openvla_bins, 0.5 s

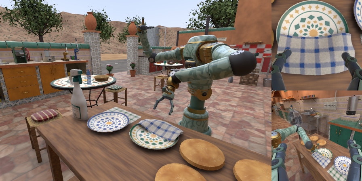R 64 -411 909, 16 35 -92, -99 3 -16, 83, tips 0 -50 96, 0 49 97. L 120 90 640, -42 89 -16, -70 -20 69, 72, tips 0 42 96, 0 -41 97. Camera 1167, 0 -96 -28

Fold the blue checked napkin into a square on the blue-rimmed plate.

128 128 128 128 128 128 255 128 128 128 128 128 128 123 138 131 128 120 125 223 128 128 128 128 128 128
